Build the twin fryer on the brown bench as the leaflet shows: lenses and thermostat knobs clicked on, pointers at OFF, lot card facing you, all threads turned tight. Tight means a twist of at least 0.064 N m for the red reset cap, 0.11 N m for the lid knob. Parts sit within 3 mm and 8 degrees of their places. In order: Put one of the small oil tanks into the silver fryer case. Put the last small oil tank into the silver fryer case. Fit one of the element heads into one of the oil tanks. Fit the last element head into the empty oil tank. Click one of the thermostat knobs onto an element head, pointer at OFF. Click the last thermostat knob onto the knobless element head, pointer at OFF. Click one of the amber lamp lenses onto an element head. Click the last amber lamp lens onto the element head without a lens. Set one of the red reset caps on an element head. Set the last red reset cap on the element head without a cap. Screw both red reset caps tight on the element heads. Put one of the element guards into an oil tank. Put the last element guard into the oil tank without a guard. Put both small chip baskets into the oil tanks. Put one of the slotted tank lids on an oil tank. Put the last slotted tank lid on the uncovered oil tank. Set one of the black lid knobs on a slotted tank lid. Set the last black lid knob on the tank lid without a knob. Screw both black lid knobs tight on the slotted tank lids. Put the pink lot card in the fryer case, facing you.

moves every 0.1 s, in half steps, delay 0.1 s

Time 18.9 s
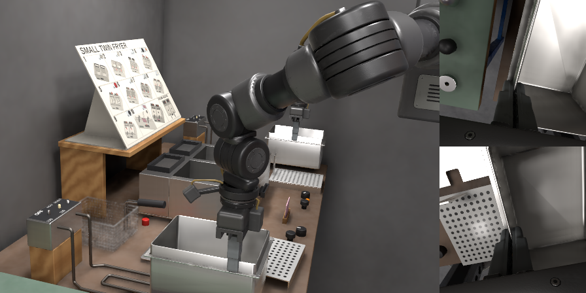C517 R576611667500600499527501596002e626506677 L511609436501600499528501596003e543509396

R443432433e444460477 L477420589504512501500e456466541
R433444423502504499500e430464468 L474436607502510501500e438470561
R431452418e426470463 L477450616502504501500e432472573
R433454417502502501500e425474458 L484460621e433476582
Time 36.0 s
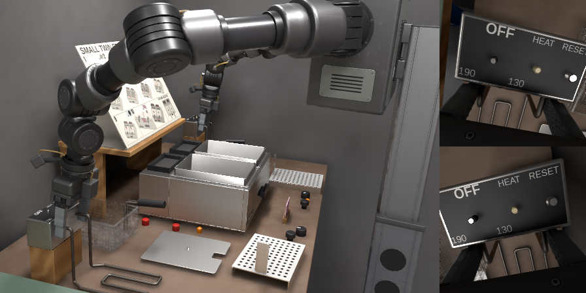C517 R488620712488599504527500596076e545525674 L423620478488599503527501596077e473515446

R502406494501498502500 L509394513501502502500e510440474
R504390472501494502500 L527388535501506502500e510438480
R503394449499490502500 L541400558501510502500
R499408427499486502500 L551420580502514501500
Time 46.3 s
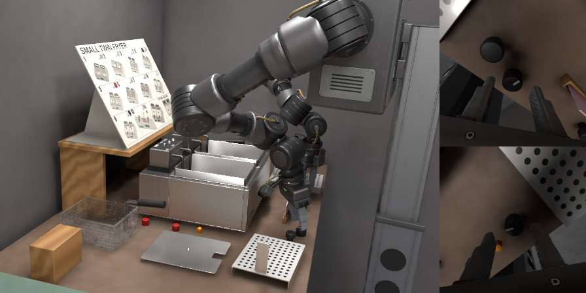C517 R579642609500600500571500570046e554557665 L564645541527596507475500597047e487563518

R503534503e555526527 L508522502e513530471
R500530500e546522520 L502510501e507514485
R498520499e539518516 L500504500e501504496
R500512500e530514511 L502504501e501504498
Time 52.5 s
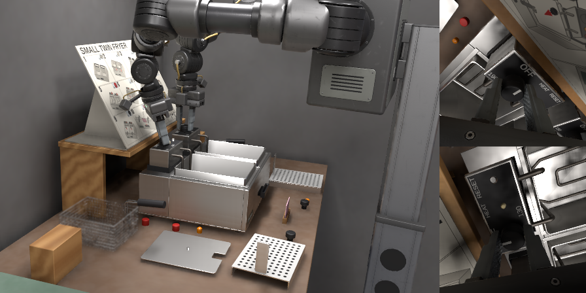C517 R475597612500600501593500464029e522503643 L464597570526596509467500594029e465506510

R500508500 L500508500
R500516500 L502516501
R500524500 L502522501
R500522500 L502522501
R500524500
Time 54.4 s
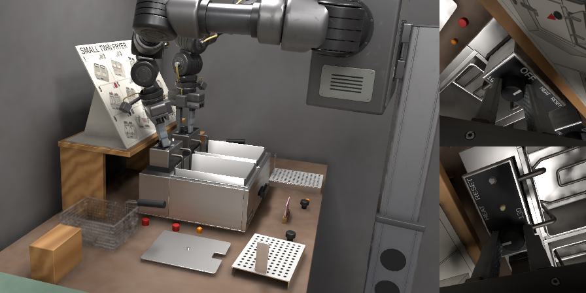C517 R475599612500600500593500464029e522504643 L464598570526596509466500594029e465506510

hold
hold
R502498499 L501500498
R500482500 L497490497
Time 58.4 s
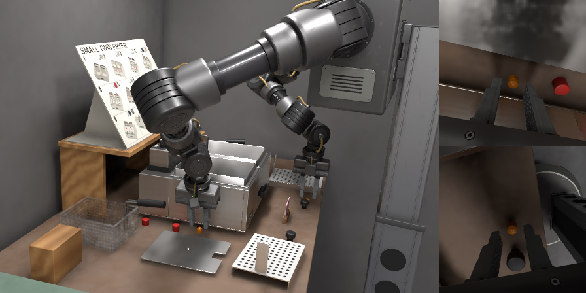C517 R579646598500600500596500473030e545562648 L493646536507596526403500526030e474547466

R499514498e526516518 L501514502
R499506498e515508511
Re507504504
hold
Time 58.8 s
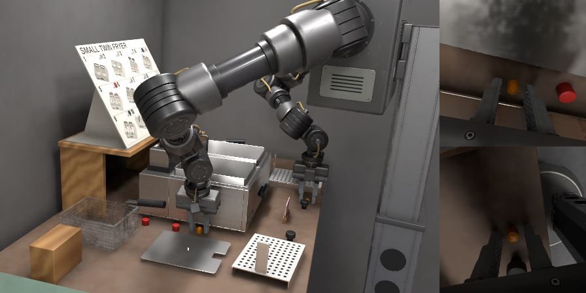C517 R579649598500600500596500474030e548564651 L493649537507596526403500526030e475548467

R501500502500500500470 L500498500500500500470
hold
R500498500 L500500500
hold
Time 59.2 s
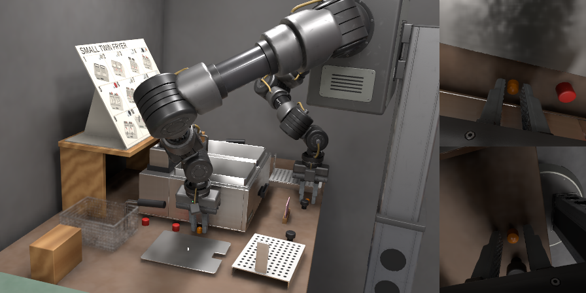C517 R579649598500600500596500473015e548564651 L493648537507596526403500526014e475548467

hold
hold
hold
hold
R501482498 L500490500
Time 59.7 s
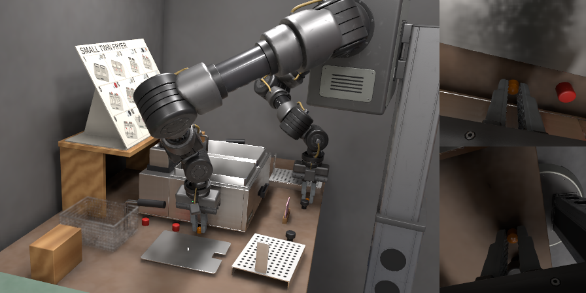C517 R579649598500600500596500473014e548564651 L493648537507596526403500526014e475548467

R499460498 L500476500
R494440498e441462453 L500458500
R485436495e423440437 L501444498
R456450487e429430451 L498430499
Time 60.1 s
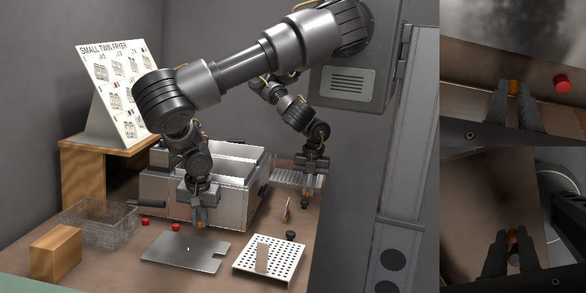C517 R578641597500600499596500473014e543561647 L493643537507596527403500526014e474545466

R424466475 L491422502
R401466468 L484418504e480442498
R397452469 L476418510e479438500
R402434472 L471422514e481440507
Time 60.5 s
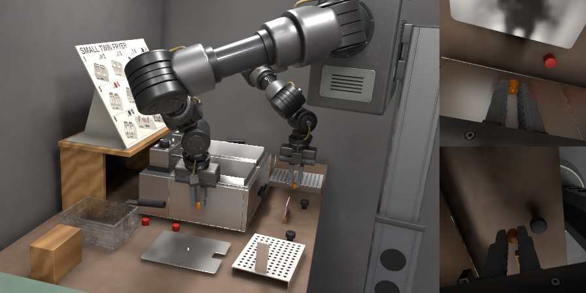C517 R561632592500600500596500473014e529543640 L491626537507596527403500526014e470533465

R409420475e459396490 L467424519e482444511
R418412481e460372488 L467428526500502500500e482446519
R423406491e471368493 L468432536
R424406504e488378517 L469436547
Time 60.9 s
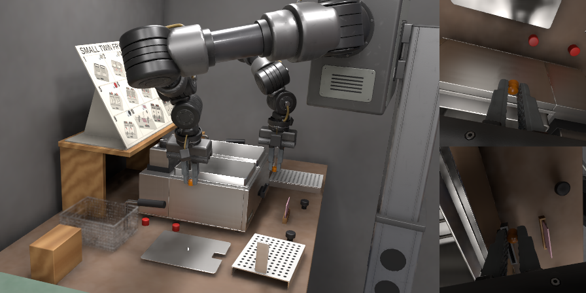C517 R545615588500600500596500474014e521520638 L484612542507596527404500527014e466523468

R420408515e504390535 L469440553
R414418528 L469442560
R409430537 L471444560
R403444546500498500500 L471446560
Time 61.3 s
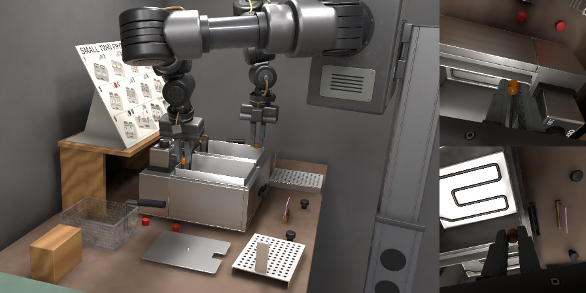C517 R529599593500600500596500474014e524502646 L478600553507596527404500527014e464515477

R398454553 L471448560
R397462557 L473450563
R397464557e518464524 L472450565
R397466559e512468514 L472452565
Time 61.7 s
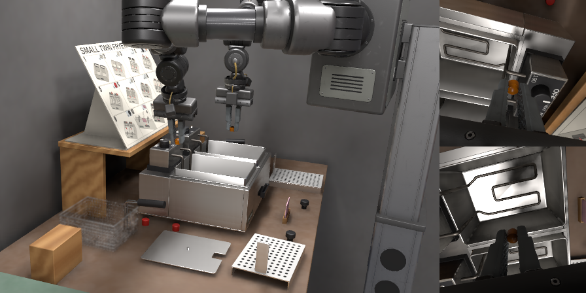C517 R511592602501600500597499474014e527496653 L474592563507596527404500527014e463510485

R396468560e507472504 L472456565
R396470560499502502500e502478494 L474470559
R398476559e496486486 L477484554
R407494553 L483512537500498500500
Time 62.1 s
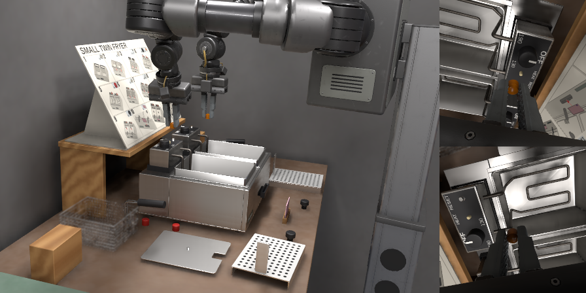C517 R489585615501600499596499474014e529489653 L468584576507596526404500527014e463504499

R424518544 L489532524
R453540525e482544482 L495542509
R480548511e488542490 L499534504
R498538501e494532498 L500520500
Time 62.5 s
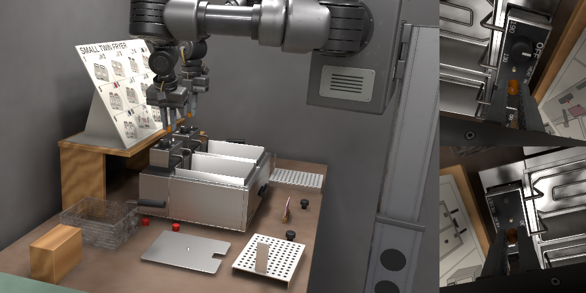C517 R478589621501600499596499474014e526493650 L466590580507596526403500526014e463507502

L502508499
hold
hold
hold
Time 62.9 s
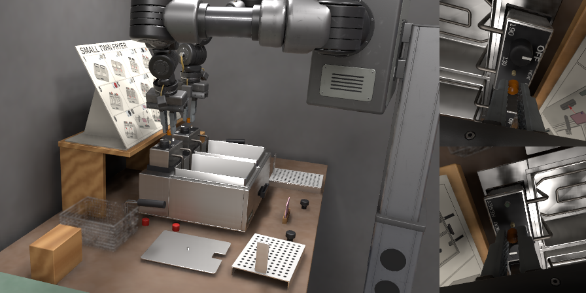C517 R478592621500600500596500474014e526497650 L466592580507596527403500526014e464509502

R500510500501502498500 L500510500
R501520502 L502520501
R503524503 L502524501
R501520502 L500520500
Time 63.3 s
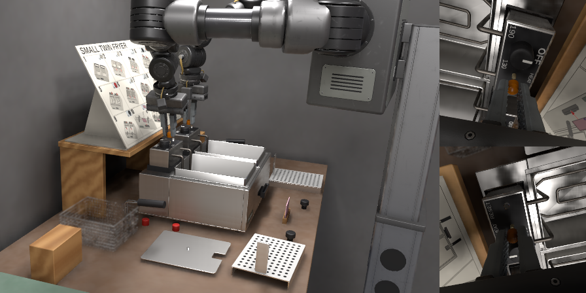C517 R478595621501600500596499473014e525499649 L467595580507596527403500526014e464511503

R500516500 L500516500
R500514500 L500514500
hold
hold
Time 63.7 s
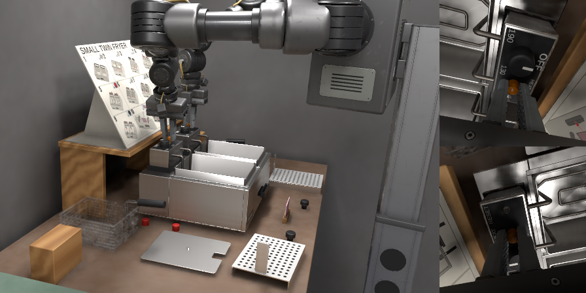C517 R478598621501600500596499473014e525501649 L466597580507596527403500526014e464513503

hold
R501506498 L502506501
R501514498 L502514501
R500520500 L502520501
R500522500 L502522501
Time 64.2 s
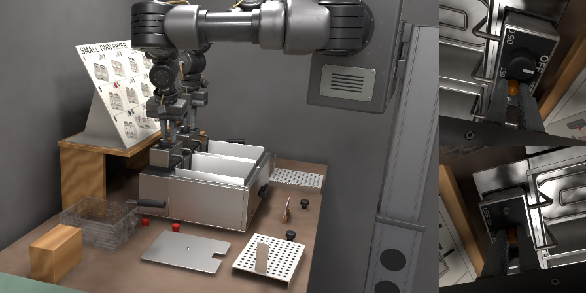C517 R478599621500600500596500473014e525502649 L467598580507596527403499526014e464513503

R500524500
L501522502
hold
hold
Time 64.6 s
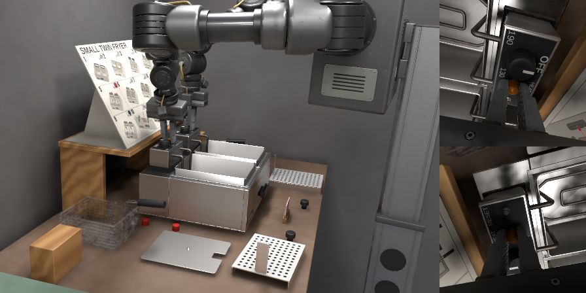C517 R478599621500600501596501473014e525502649 L466598580506596527403499526014e464514503

R502512501 L500512500
R502504501 L501504498
R502500501 L501500498
R502498501 L501496498
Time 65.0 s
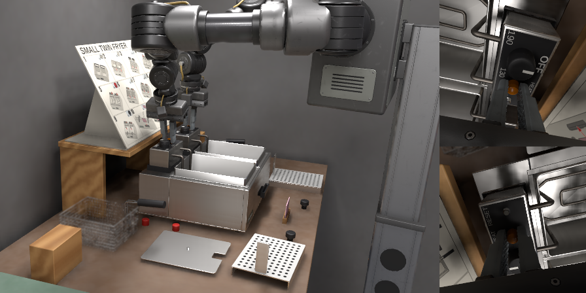C517 R478599621500600500596500473014e525502649 L466598580507596527403500526014e464514503

hold
R502496501
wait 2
R501496498
R501496498500500500510 L501496498500502500510
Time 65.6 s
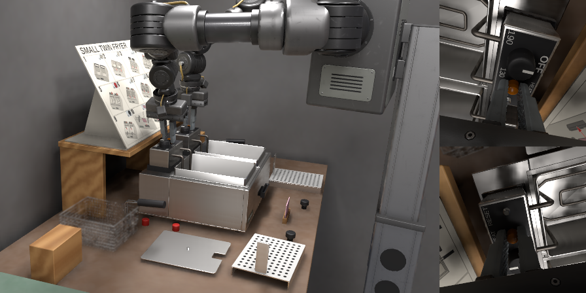C517 R478599622501600500596499473014e525502649 L466598580507596527403500526014e464513503

R501496498500500500507 L501496498500502500507
hold
hold
R500490500 L501494498e499488502
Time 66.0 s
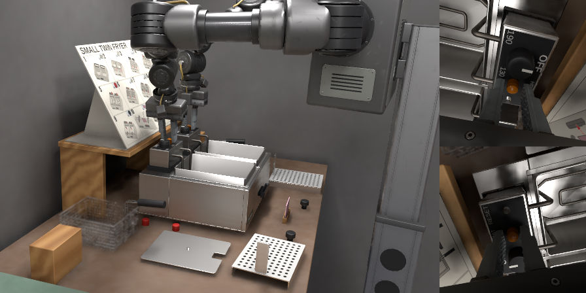C517 R478599621501600500596499473021e525502649 L466598579507596527404500527021e464513503

R500470500 L499482496
R503446503500488500500 L499464489
R512432510500468500500 L498448480500498500500
R519434518500436500508 L499446468500496500513
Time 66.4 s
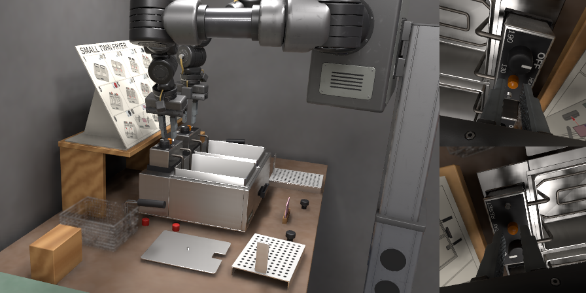C517 R479590622501600500598499481021e526495651 L466592578507596527404500527021e463508500

R527452527500406500500e525438522 L503464455500494500500
R534476533500384500500e527446523 L508496440500492500500
R535488538500374500500 L511524430500490500500
R535494536499372498500 L514544425500488500500
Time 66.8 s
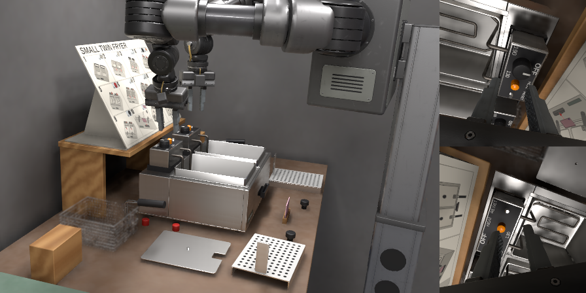C517 R485584628500600500587500550029e531484656 L467589567505596527402499522034e463508489

R535498536499374498500e526480531 L516556427500488500500e505532435
R536500538500372500500e528494540 L517564430500488500500e506536437
R536502538500372500500e529500542 L518568434500488500500
R536502538500372500500e531504543 L519570437498490499500
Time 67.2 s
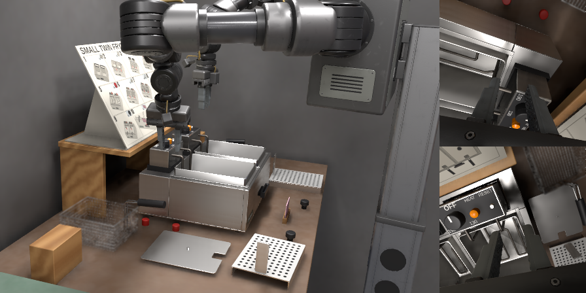C517 R491583635500600500519499598029e537482663 L470601554503596528401499513034e464515477

R536504538500372500500e530502538 L518572441498490499500
R535502536498372499500e533506541 L517574443500490500500
R535502536498372499500e533500537 L517578444500490500500
R535504536500374500500e533508537 L516578448500490500500
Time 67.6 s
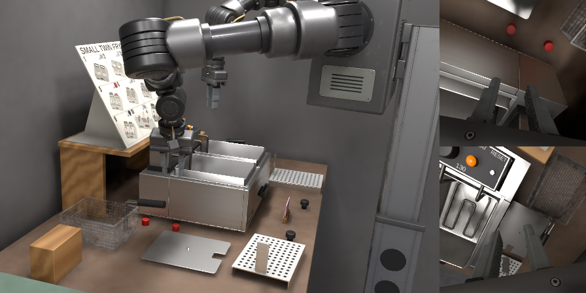C517 R498584642500600500439500579029e543482670 L474615542502596527400500507034e467524467

R537504536500372500500e532500533 L516582455500490500500
R537504536501372498500e536508538 L515584465
R535502538501374498500e536502534 L511584478500494500500
R532504533500388500500e528498523 L507576492
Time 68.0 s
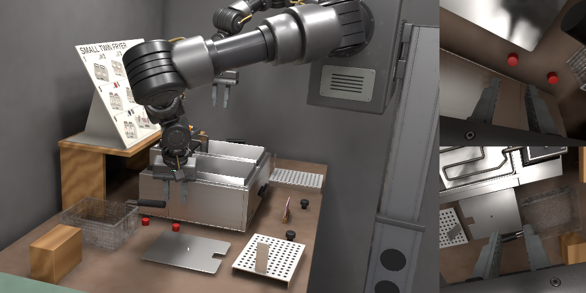C517 R505585649500600500400500506029e550483677 L476631535500596527400500502034e471534462

R525502528500410500500 L503558503
R516502517500442500500 L503536505
R508500507501472498500
R502500501
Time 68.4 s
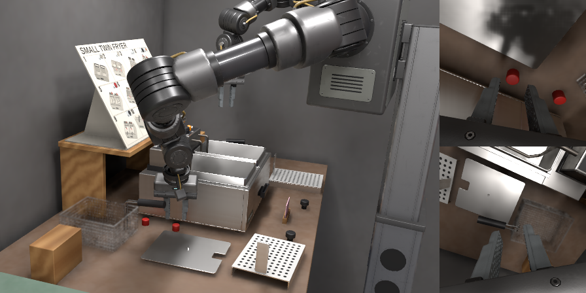C517 R509585653500600500407500464029e553482679 L477640536500596527400500501034e472539464

hold
R500500500
L499502502
L500516508502500501500
